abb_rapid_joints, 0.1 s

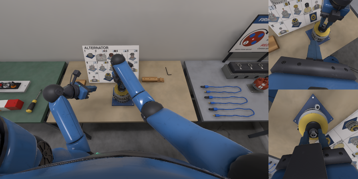R joints -36 42 61 0 -102 -113, 560 127 167, 1 0 -100, 52 86 1, 32. L joints 29 -3 136 39 -104 139, 456 264 267, 59 -38 -71, -53 -85 1, 0. Torso joints 787. Base. Camera 100 6 849, 53 4 -84, 8 -100 0
T_ROB_R: MoveAbsJ [-35.5,42.1,60.7,0.0,-102.4,-113.4], vmax, fine, tool0;
T_ROB_R: g_MoveTo 32.0;
T_ROB_L: MoveAbsJ [28.5,-2.8,135.6,39.3,-103.5,139.1], vmax, fine, tool0;
T_ROB_L: g_MoveTo 0.0;
Set_torso [786.6];
Set_base [0.0,0.0,0.0];

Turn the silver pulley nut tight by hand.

T_ROB_R: MoveAbsJ [-35.6,42.4,60.2,-0.3,-102.3,-137.3], vmax, fine, tool0;
T_ROB_R: g_MoveTo 0.0;
T_ROB_L: g_MoveTo 0.2;
Set_base [0.1,0.0,0.0];
